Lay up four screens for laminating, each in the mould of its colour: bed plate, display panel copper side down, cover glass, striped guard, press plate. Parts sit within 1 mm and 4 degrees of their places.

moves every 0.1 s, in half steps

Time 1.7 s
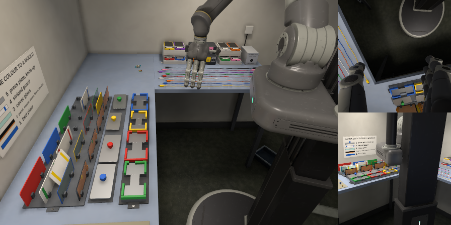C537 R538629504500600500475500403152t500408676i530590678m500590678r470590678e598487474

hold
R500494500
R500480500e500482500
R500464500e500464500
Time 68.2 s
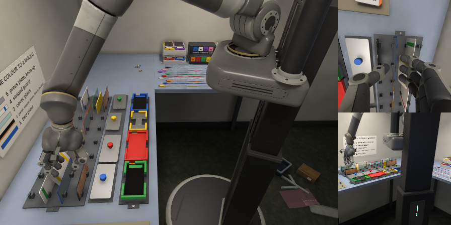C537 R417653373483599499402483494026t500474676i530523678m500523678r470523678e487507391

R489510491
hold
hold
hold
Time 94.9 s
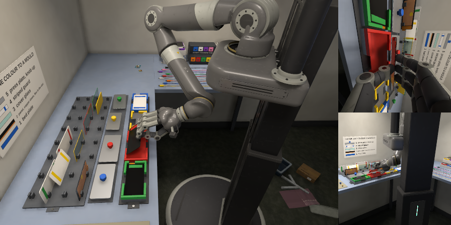C537 R477656423414550495450414496000t500489675i530509678m500509678r470509677e492561490

hold
hold
R500500500
hold
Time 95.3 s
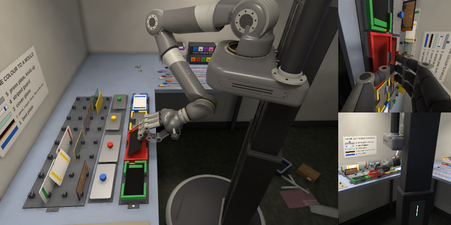C537 R479657422413549494451413497000t500489675i530509678m500509678r470509677e493564490

hold
R500510500500498502500
R500518500
R498520500500498502500
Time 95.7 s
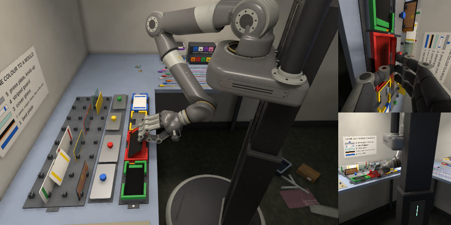C537 R479660422413548493452412497000t500489675i530509678m500509678r470509677e493565489

R496516500
R494510500
R494506500
R496504500i500495498r500496499
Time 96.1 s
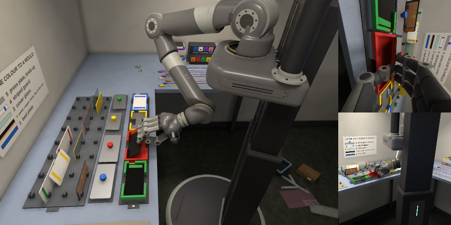C537 R478662422412548493452412496000t500489675i530509678m500509678r470509677e492567488

hold
hold
R498502500501500492500t500506498i500496499r500497500
R500504500501500484500t500502500i500499500m500499500r500499500
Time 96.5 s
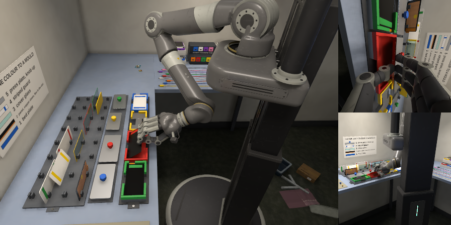C537 R478662422414551493449414496000t500489675i530509678m500509678r470510678e492565488

R500506500502500476500t500499500i500501500m500501500r500501500
R498506500502500468500t500498500i500502500m500502500r500502499e457414459
R494506500503500462500t500497500i500504500m500504500r500503500
R494506500503500460500t500496500i500505500m500505500r500504500
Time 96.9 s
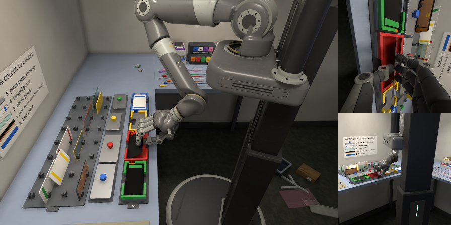C537 R478664422426567494433426495002t500486676i530511678m500511678r470511678e484548480

R496506500503502460500t500488500i500512500m500511500r500511500
R496508500503502460500m500510500r500510500
R498514500503500460500
R500516498503500464500
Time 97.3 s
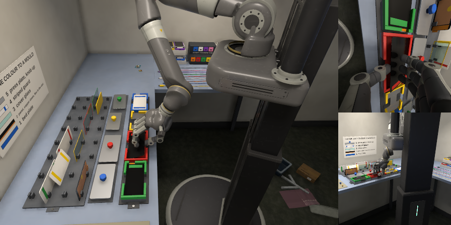C537 R478667422451587496413451494019t500480674i530522678m500522678r470522678e479526469

R504514498502500476500
R508512501501500488500t500491503r500501500
R510510501500500494500t500489504e500504502
R510506501t500486505
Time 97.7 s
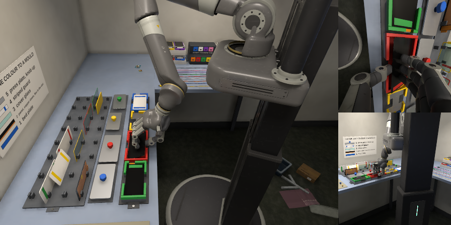C537 R479668422459591497409458494017t500483672i530524678m500523678r470523678e479520465

R510500501500500496500t500484506
R506488500500500496500t500490504
R500466502500500496500t500501500
R490454505500500494500
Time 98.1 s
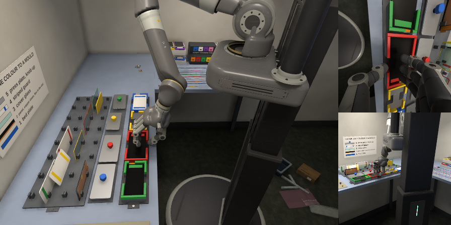C537 R480664422462592497408462494029t500471677i530523678m500523678r470523678e480515464

R460456521501500492500
R431464537501500490500
R414474546501500490500e529432492
R410482548501500492500
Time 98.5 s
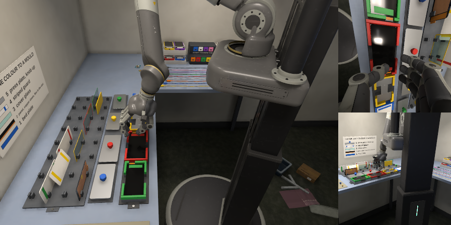C537 R465657430468595498406468493026t500474676i530523678m500523678r470523678e486498462

R408484551501500492500
R406484549501500492500
R408486549500500494500
R410490550500500494500
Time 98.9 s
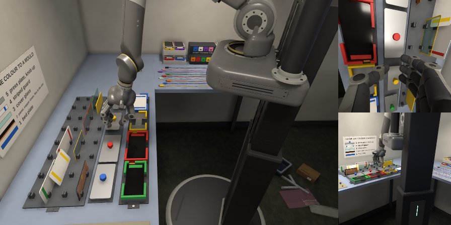C537 R447654439472596498404472493026t500474676i530523678m500523678r470523678e487492455

R408488551501500492500
R408488549501500492500
R408490547500502494500
R410492548502502494500
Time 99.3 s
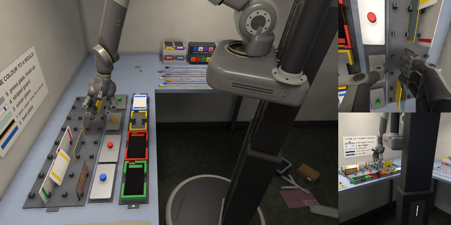C537 R424651452479598498403478494026t500474676i530523678m500523678r470523678e483494444

R416496546502500494500
R425500539500500494500
R446508526500500496500
R467514514
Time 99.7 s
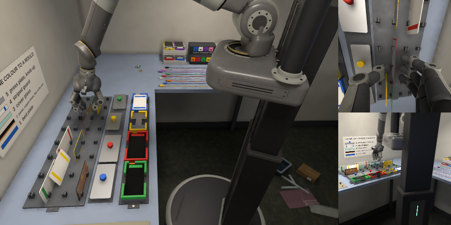C537 R411652459483599498402483493026t500474676i530523678m500523678r470523678e478504439

R486512505
hold
hold
hold
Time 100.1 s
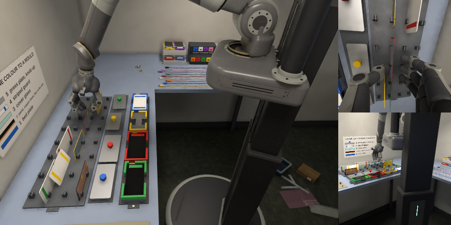C537 R409653460482598499402482493026t500474676i530523678m500523678r470523678e477506440

hold
R502504500t500506499i500495500m500495500r500496500
R502510500
R500514500t500506500i500495500m500495500r500496500
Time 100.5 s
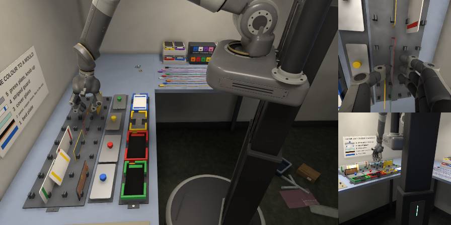C537 R409655460482598499402482493018t500478676i530520678m500519678r470520678e477507440

R500514500t500505500i500495500m500495500r500495500
R500514500t500505500i500495500m500495500
R500512502t500505500i500495500m500495500r500495500
R500510502t500505500i500495500m500495500r500495500
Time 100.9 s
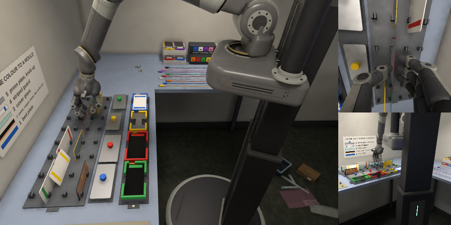C537 R409658460482598499402482493007t500483676i530514678m500514678r470515678e476509440

R500506500t500505500i500495500m500495500r500495500
Rt500505500i500495500m500495500r500495500
Rt500505500i500495500m500495500r500495500
Rt500504500i500496500r500495500
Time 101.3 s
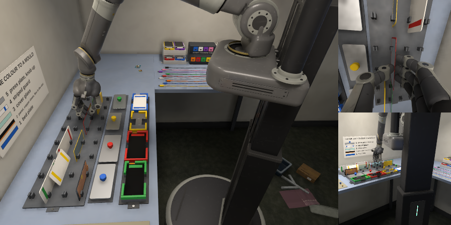C537 R409658460482598499402482493000t500488676i530509679m500509679r470510678e476510441

Rt500503498i500499499m500499499r500500499
Rt500506497i500497498m500497498r500499499
Rt500509495i500496497m500496497r500497498
hold
Rt500509496i500495498m500495498r500496498
hold
R502488500t500508497e502492494
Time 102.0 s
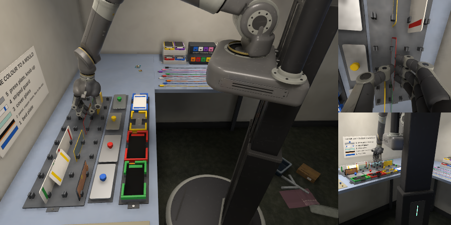C537 R409658460482598499402482493000t500489675i530509678m500509678r470509677e476510441

R502474500500500504500e508476495
R506450496499500510500e522448508
R517438491499500514500
R535458483499500516500
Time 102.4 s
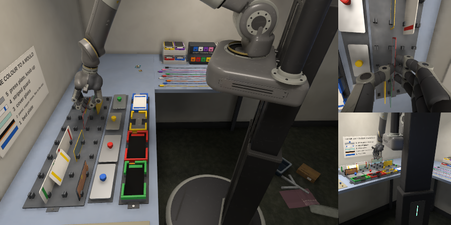C537 R412647458474597498404474493000t500489675i530509678m500509678r470509677e480500442

R552486474499500518500
R558500468499500518500
R562504468499500518500
R565506467499500520500
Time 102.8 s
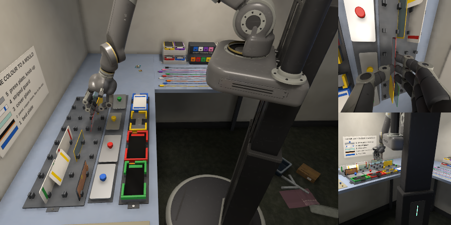C537 R425648451461592498408461494000t500489675i530508678m500509678r470509677e488493460

R563506464497500520500e534520607
R571508459496500524500
R582510452498498528500
R586510450498498528500
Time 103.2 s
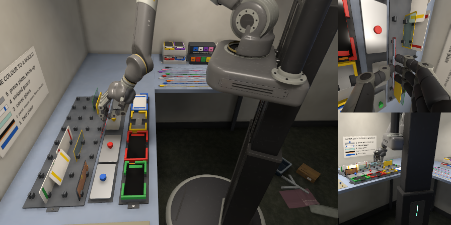C537 R441649442445583497417445494000t500489675i530508678m500509678r470509677e495500482

R586510450496500528500e511590573
R586512450496500528500e507612567
R588514450498500528500e504632556
R586516454498500526500e505636546
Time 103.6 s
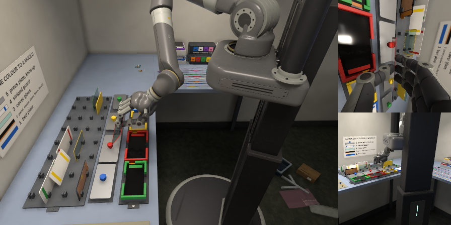C537 R459650431429571495430429496000t500489675i530508678m500509678r470509677e496522495

R579518458498500522500e509638535
R571520463499500516500e515630521
R564524469501498512500e517616513
R552522478501498508500
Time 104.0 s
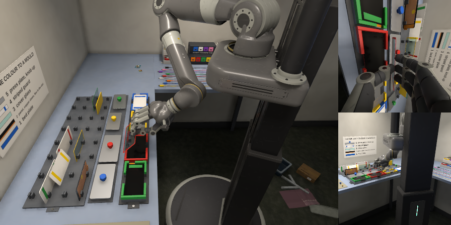C537 R474653423422562494438421496000t500489675i530508678m500509678r470509677e500549501

R537516485500500504500
R521510491
hold
hold
hold
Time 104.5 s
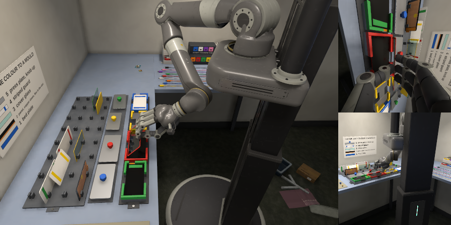C537 R477655422421561495439421496000t500489675i530508678m500509678r470509677e502557502

hold
R500508500500502498500
R498516500500504496500
R496516500
R496514500
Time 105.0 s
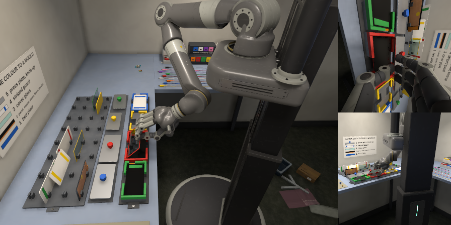C537 R477658422422562496438422497000t500489675i530508678m500509678r470509677e501559501

R496510500
R496508500
R496504500
hold
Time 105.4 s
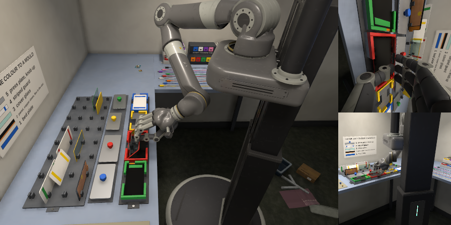C537 R476659421422562496438422497000t500489675i530508677m500509678r470510677e501560500

hold
hold
R502504500500500494500t500504498i500498499m500497499r500498499
R504506500501500488500t500501500i500499500m500499500r500499500
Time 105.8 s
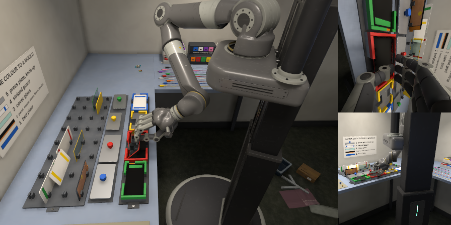C537 R476660422423564496436423497000t500489675i530508678m500509678r470510677e500559500

R504508500501498482500t500498500i500501500m500502500r500502500
R504510500502498476500t500497500i500503500m500503500r500503500
R500510500502500472500t500496500i500504500m500504500r500505500
R500512500502500470500t500492500i500509500m500508500r500508500
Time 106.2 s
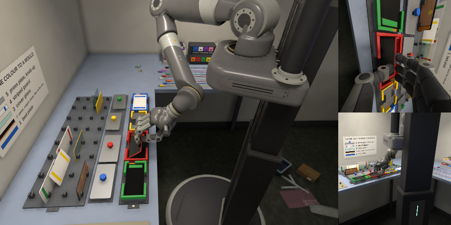C537 R477662422435576496424435496002t500486676i530511678m500511678r470512677e496548497

R498514500502498470500t500489500i500512500m500511500r500510500
R498516500502498470500
R500518500502500470500
R502518500502500474500
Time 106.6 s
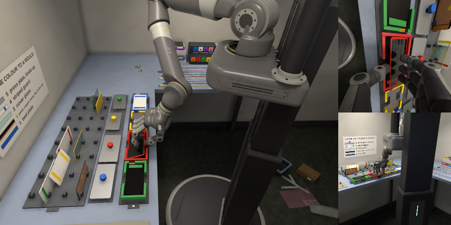C537 R478666422453588497412453494021t500477675i530522678m500522678r470522677e490534490

R504516500501498482500
R508516501501500490500t500495502r500501501
R508512501t500492503m500501500
R510508503500500498500t500489504
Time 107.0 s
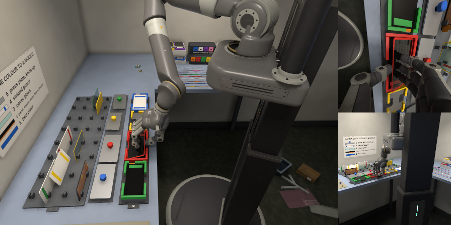C537 R479668422460592498408460494016t500483672i530523678m500523678r470523678e488530487

R510500503t500486505
R506490500500500496500e504486504
R498468500500500494500t500498500
R486454499501500492500t500502499
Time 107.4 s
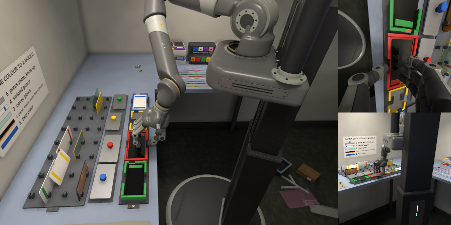C537 R480665422463593498407463493029t500471677i530523678m500523678r470523678e489526486

R454456497501500492500t500504499
R422464494501500492500e499420460
R402472493495498492500e503432462
R396476492489496491500e504442468
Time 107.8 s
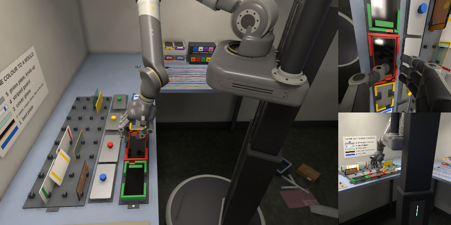C537 R465657421469595496405469493025t500474676i530523678m500523678r470523678e489509479

R400478495482494493500
R406480495476494492500
R422484496478494494500
R442488496484496497500
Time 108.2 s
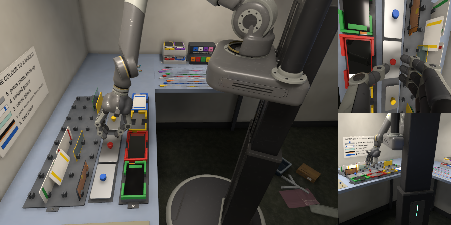C537 R447653419474595483404473494025t500475676i530523678m500523678r470523678e489500471

R456494497488496497500
R456494499490496497500
R454494499490498497500
R442492494494500498500
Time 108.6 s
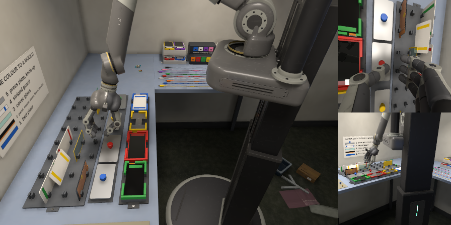C537 R435651418478594473403475493025t500475676i530523678m500523678r470523678e485495453

R430494493498500496500e479506396
R422494492502500494500e481518404
R412498492512502495500e481530396
R403500489522504496500e484542389
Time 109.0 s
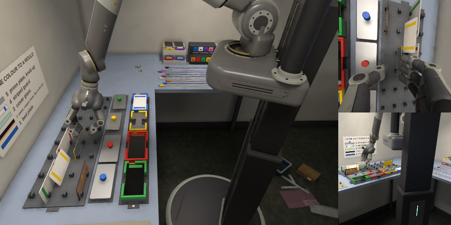C537 R418650417481595475402479493025t500475676i530523678m500523678r470523678e480499430

R403504487528506496500e488554387
R413508488530508498500e492564387
R439514490524506502500e497560410
R466518494516502501500e500546442
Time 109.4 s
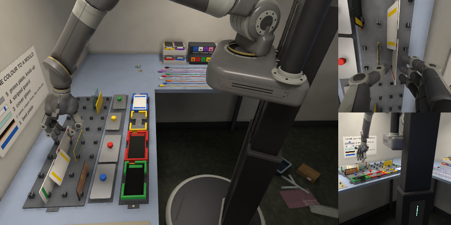C537 R400651414483598495402483493025t500475676i530523678m500523678r470523678e478511408

R486514499510502503500e500526472
Re501506492
hold
hold
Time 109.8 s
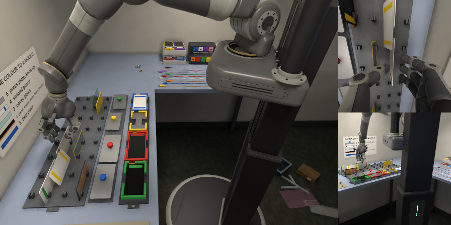C537 R398653414482598499402482493025t500475676i530523678m500523678r470523678e478514405

hold
hold
Rt500501500r500498500
R502504502t500505500i500496500m500496500r500494500
R502510502
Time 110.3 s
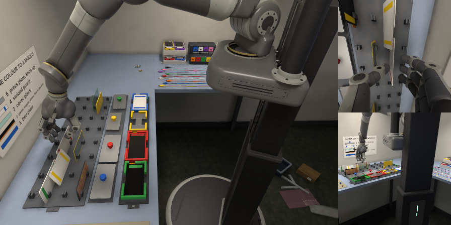C537 R398653414482598499402482493023t500476676i530522678m500523678r470521678e478514405

R500514502t500505500i500496500m500496500r500494499
R500516500t500505500i500496500m500496500r500494499
R502516500t500505500i500496500m500496500r500494500
R500512500t500505500i500496500m500496500
